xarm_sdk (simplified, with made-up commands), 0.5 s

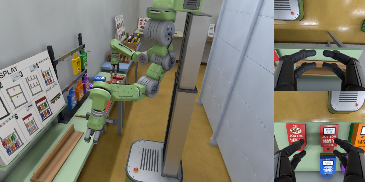R 437 -371 92, 0 0 -100, -2 100 0, 80, tips 19 -48 146, 18 48 147, -18 48 146, -18 -47 147. L 321 482 112, 17 0 -99, 0 100 0, 15, tips 18 15 130, 18 -15 131, -18 -15 131, -18 16 131. Base. Camera 75 1075 698, 9 -88 -47, -99 -14 6
right.set_servo_cartesian([437.2, -371.1, 92.0, 180.0, -0.1, -178.6])
right.set_gripper_position(536)
right.move_thumb(18.6, -47.9, 146.4)
right.move_index(18.4, 47.6, 146.5)
right.move_middle(-18.4, 47.6, 146.5)
right.move_ring(-18.4, -47.4, 146.8)
left.set_servo_cartesian([321.5, 482.3, 111.8, -180.0, 9.8, 179.9])
left.set_gripper_position(99)
left.move_thumb(18.4, 15.3, 130.1)
left.move_index(18.4, -15.4, 130.6)
left.move_middle(-18.4, -15.0, 130.9)
left.move_ring(-18.4, 15.9, 131.1)
base.move(0.0, 0.0, 0.0)

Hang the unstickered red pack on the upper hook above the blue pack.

right.set_servo_cartesian([434.6, -459.4, 87.5, 179.9, -0.1, -180.0])
right.set_gripper_position(541)
right.move_thumb(18.6, -48.1, 146.4)
right.move_index(18.4, 48.4, 146.5)
right.move_middle(-18.4, 48.3, 146.4)
right.move_ring(-18.4, -48.2, 146.7)
left.set_servo_cartesian([321.9, 481.3, 112.3, -180.0, 9.8, 179.9])
left.set_gripper_position(95)
left.move_thumb(18.4, 15.2, 130.1)
left.move_index(18.4, -15.5, 130.5)
left.move_middle(-18.4, -15.1, 130.9)
left.move_ring(-18.4, 15.5, 131.0)
base.move(0.0, -0.1, 0.0)
